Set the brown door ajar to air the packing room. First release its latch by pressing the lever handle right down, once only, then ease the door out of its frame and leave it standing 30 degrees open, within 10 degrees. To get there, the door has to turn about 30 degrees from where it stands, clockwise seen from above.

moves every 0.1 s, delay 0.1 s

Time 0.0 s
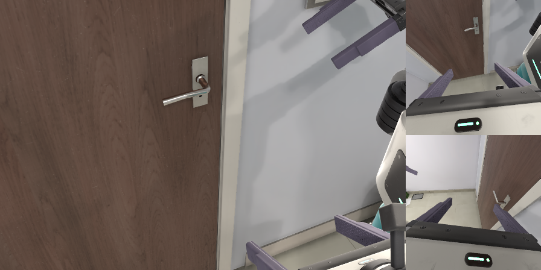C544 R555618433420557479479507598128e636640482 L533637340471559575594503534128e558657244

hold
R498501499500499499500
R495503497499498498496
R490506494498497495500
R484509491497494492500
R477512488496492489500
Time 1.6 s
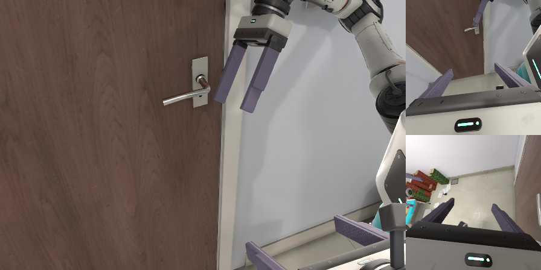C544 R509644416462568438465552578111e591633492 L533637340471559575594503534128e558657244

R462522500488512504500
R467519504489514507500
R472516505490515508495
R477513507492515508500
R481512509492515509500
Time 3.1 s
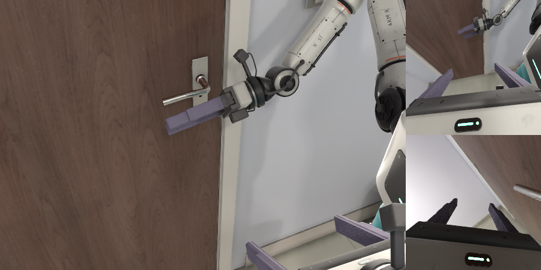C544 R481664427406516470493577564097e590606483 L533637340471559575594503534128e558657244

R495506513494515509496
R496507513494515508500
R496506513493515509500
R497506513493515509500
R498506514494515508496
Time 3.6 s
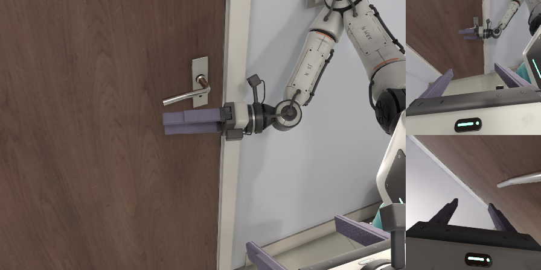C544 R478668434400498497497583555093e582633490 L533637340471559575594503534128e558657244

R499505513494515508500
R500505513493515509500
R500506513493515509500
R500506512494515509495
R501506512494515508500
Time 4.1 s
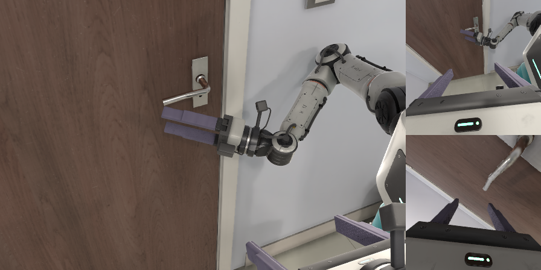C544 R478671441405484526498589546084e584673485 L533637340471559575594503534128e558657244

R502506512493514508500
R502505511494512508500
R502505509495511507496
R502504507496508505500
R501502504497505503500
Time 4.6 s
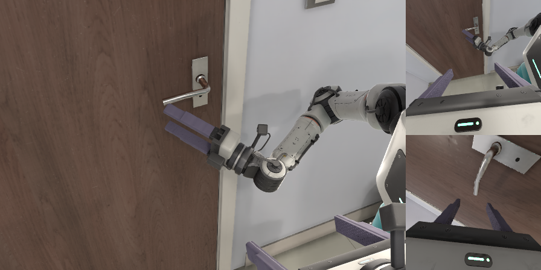C544 R479674446415476547495592538080e583689475 L533637340471559575594503534128e558657244

R501501502
hold
hold
hold
R499498504500500500491
R499496508500501500481
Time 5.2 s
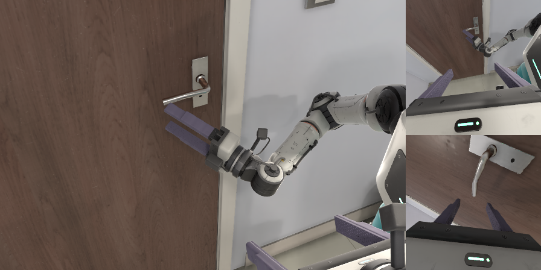C544 R479674447417476550495593536080e582691473 L533637340471559575594503534128e558657244

R498494515
R497491522500502501471
R496489526500503501500
R496490524500503501491
R497493518
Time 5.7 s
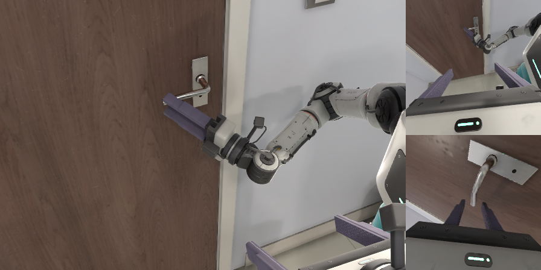C544 R478670458419475553495593537042e583685478 L533637340471559575594503534128e558657244

R498496511500501500460
R499497506500501500460
R500499503500500500479
hold
hold
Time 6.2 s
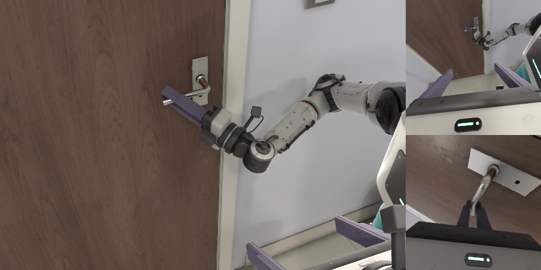C544 R477668461420475554497592538017e583683479 L533637340471559576594503534128e558657244

hold
hold
hold
hold
R500503503498499503500
R500506503499499501500
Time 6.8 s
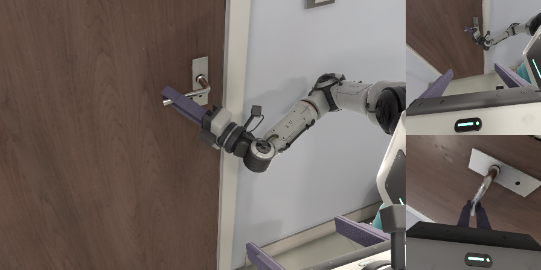C544 R477668462420476554499592539016e583683479 L533637340471559575594503534128e558657244

R500512503500498497500
R501518503501498494500
R502524504503499489500
R504528504504499486500
R506529505504499486500
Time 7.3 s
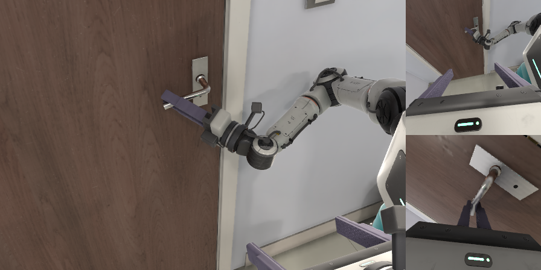C544 R477673462416487553516587547016e584678482 L533637340471559576594503534128e558657244

R508529506504499487500
R510528507503499487500
R512528508503500487500
R513527509503500488500
R515526509503500488500
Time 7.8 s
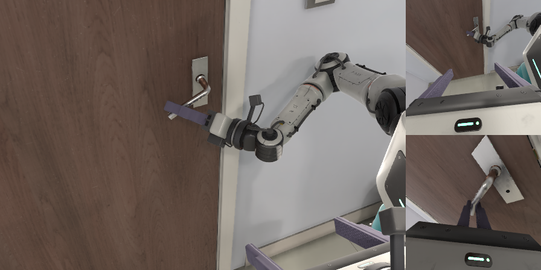C544 R479680462415504552538573557016e584671486 L533637339471559576594503534128e558657244

R515523510502500490500
R515520510500501493500
R513517509499501497500
R512514508498501500500
hold
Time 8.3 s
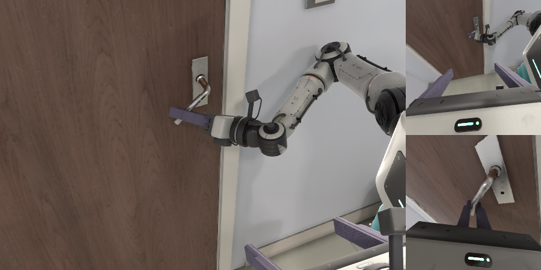C544 R482685463416516552550559563016e584664488 L532637339471559576594503534128e558657244

hold
R514514504497502500500
R516514498497503500500
R520514486497505501500
R523514475496507502500
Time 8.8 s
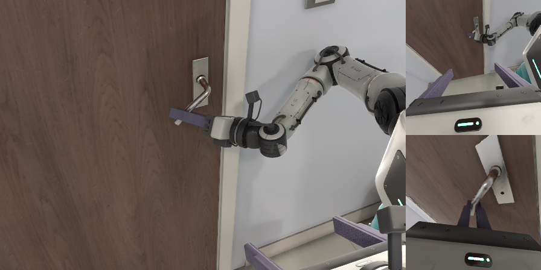C544 R482685462417516554551559562016e584667487 L532637340471559576594503534128e558657244

R520510469494506507500
R514505469491504513500
R508499471489502519500
R503495474489500521500
R501493476488499521500
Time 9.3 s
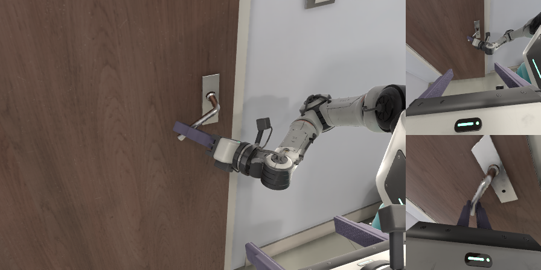C544 R485681445422504562545573552017e574695467 L533637340471559575594503534128e558657244

R501492477488497521500
R500490475488496520500
R500489473489495520500e496511484
R501487468490493520500e494511482
R502486462491492518500e498516474
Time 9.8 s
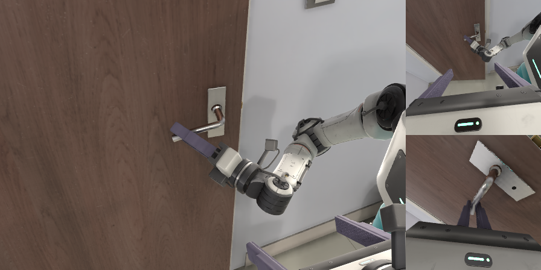C544 R485671433424486563518589542016e569702455 L533637340471559575594503534128e558657244

R502492452492491511500e500520464
R501498443494489504500e497517461
R498502439495488499500e493512461
R496502439496488500500e498511458
R493501440496489500500e503510454
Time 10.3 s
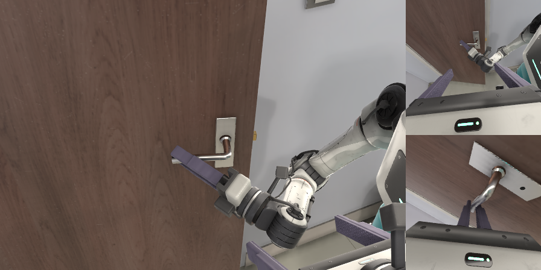C544 R486669409420488559514592537016e565710435 L533637340471559575594503534128e558657244

R492501441496491501500
R490500446497493502500
R490500455498494504500e504500466
R491500469498494505500e508502478
R493500481498494505500
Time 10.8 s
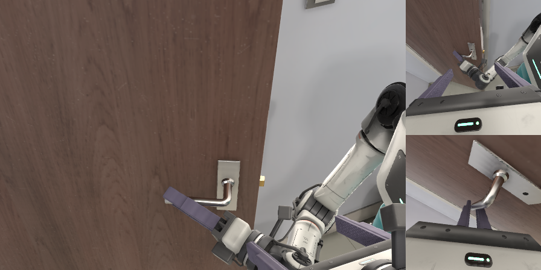C544 R483670383420495560520592535016e564711402 L533637340471559575594503534128e558657244

R494500491
hold
R495500497499494506500
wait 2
R495500498499494506520
hold
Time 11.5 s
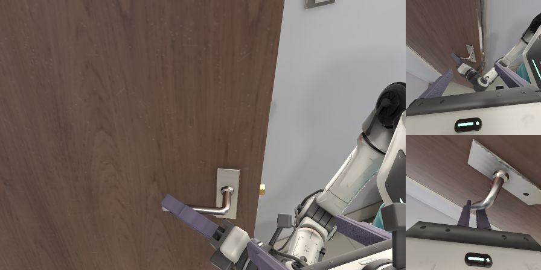C544 R483670381420495560520592534016e564710400 L533637340471559575594503534128e558657244

hold
hold
hold
hold
R501498498500498502540
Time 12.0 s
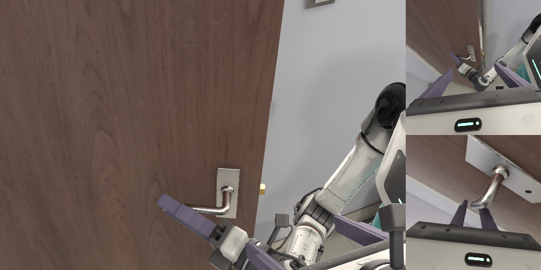C544 R482670381418492557515593534036e564711403 L533637340471559575594503534128e558657244

R499501495500499501540
R498503491500500501540
R496506483500500501540
R494509475500500500540
R491513468500499500540
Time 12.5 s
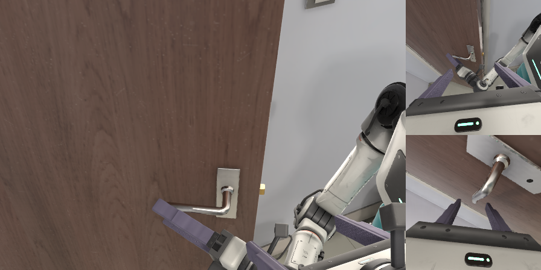C544 R480672375418491556514593534076e564710400 L533637340471559575594503534128e558657244

R490515463500499500540
R491514465500500500522
R492512471
R494509481
R497505489
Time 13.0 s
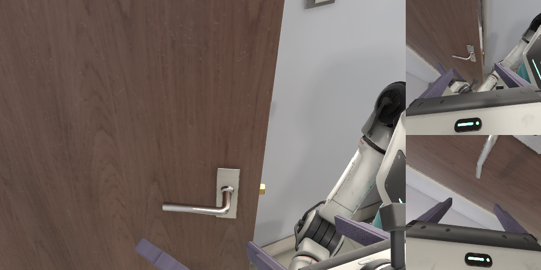C544 R475679357418491557513593534128e562704385 L533637340471559575594503534128e558657244

R499502495
hold
hold
hold
hold
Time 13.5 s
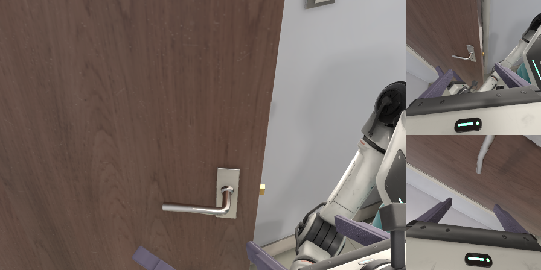C544 R475679356418491556514593534128e562704384 L533637340471559575594503534128e558657244

hold
hold
hold
hold
hold
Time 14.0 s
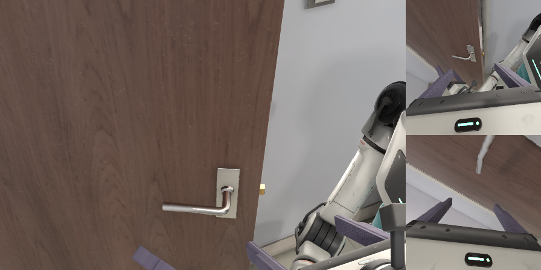C544 R475679356418491556514593534128e562704384 L533637340471559575594503534128e558657244

done
